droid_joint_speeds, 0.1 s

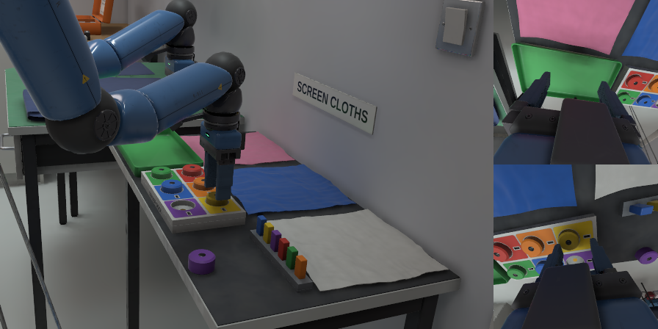R joints -33 19 83 0 -101 33, 472 44 65, 0 0 -100, 2 -100 0, 54. L joints 25 18 95 0 -113 -25, 492 407 130, 0 0 -100, 0 -100 0, 94. Torso joints 670. Base. Camera 127 -882 472, 38 86 -34, 92 -38 7

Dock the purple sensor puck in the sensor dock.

[0.24, -0.46, 0.67, 0.00, -0.21, -0.24, 0.42, 0.00, 0.00, -0.01, 0.00, 0.01, 0.00, 0.00, 0.000, 0.000, 0.000, 0.00]
